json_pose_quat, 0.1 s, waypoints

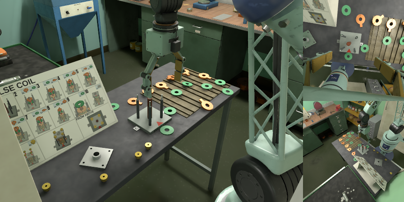R 481 -264 171, -1 0 -100, -21 -98 0, 167. Base. Camera 57 509 693, 44 -71 -55, -85 -53 0
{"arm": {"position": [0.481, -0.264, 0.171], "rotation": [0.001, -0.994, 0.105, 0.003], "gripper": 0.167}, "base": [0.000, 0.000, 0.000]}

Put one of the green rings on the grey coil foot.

{"arm": {"position": [0.475, -0.257, 0.149], "rotation": [-0.001, -0.995, 0.102, -0.001], "gripper": 0.136}}
